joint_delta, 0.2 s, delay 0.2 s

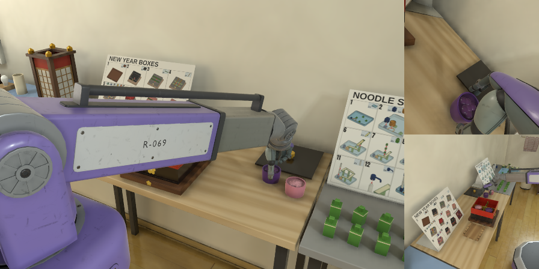R joints 17 73 173 25 -44 -44, 752 -149 42, -1 -1 -100, 98 22 -1, 69, tips 15 6 122, 24 90 123, 7 89 123, -9 32 78, -18 32 70. Torso joints 691. Base. Camera -148 -381 619, 79 42 -45, 47 -88 0

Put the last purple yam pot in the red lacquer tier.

R500497501502503498493t500505500i500496500m500496500r500500500l500500500 B500500500
